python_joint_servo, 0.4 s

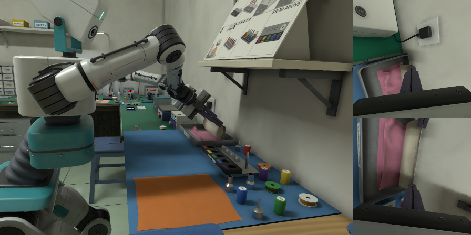R joints 117 3 -125 88 -118 62 15, 652 -25 93, 79 -9 -61, 61 -7 79, 2. L joints 98 42 -100 99 47 -56 -22, 675 169 93, 79 -9 -61, 61 -8 79, 2. Torso joints 208. Base. Camera 132 -877 326, 35 91 -21, 94 -34 4
right.servo_j([2.046, 0.060, -2.183, 1.540, -2.057, 1.074, 0.266])
right.gripper.move(0.002)
left.servo_j([1.702, 0.726, -1.748, 1.735, 0.819, -0.970, -0.383])
left.gripper.move(0.002)
torso.move(0.208)
base.move(0.000, 0.000, 0.000)

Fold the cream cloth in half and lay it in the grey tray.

right.servo_j([2.037, 0.064, -2.162, 1.589, -2.002, 1.104, 0.269])
right.gripper.move(0.001)
left.servo_j([1.700, 0.757, -1.752, 1.794, 0.887, -1.013, -0.399])
